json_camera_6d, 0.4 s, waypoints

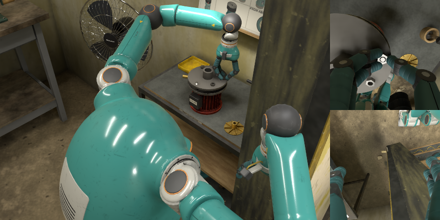R 239 199 856, 3 75 66, -53 -55 64, 126, tips 0 -75 146, 12 74 147, -12 74 147. L 242 -136 1421, 2 75 66, 85 33 -40, 6, tips 0 11 145, 12 -12 146, -12 -12 146. Base. Camera 1024, -3 -75 -66
{"right": {"position": [0.239, 0.199, 0.856], "rotation": [-0.848, 0.371, -0.379, -0.530, -0.552, 0.645], "gripper": 0.126, "thumb": [0.000, -0.075, 0.146], "index": [0.012, 0.074, 0.147], "middle": [-0.012, 0.074, 0.147]}, "left": {"position": [0.242, -0.136, 1.421], "rotation": [0.519, -0.574, 0.633, 0.854, 0.333, -0.399], "gripper": 0.006, "thumb": [0.000, 0.011, 0.145], "index": [0.012, -0.012, 0.146], "middle": [-0.012, -0.012, 0.146]}, "base": [0.000, 0.000, 0.000]}

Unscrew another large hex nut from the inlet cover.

{"right": {"position": [0.239, 0.199, 0.856], "rotation": [-0.848, 0.371, -0.379, -0.530, -0.552, 0.645], "gripper": 0.126, "thumb": [0.000, -0.075, 0.146], "index": [0.012, 0.074, 0.147], "middle": [-0.012, 0.074, 0.147]}, "left": {"position": [0.243, -0.138, 1.424], "rotation": [-0.319, -0.623, 0.714, 0.947, -0.226, 0.226], "gripper": 0.000, "thumb": [0.000, -0.003, 0.139], "index": [0.012, -0.003, 0.143], "middle": [-0.012, 0.000, 0.142]}, "base": [0.000, 0.000, 0.000]}
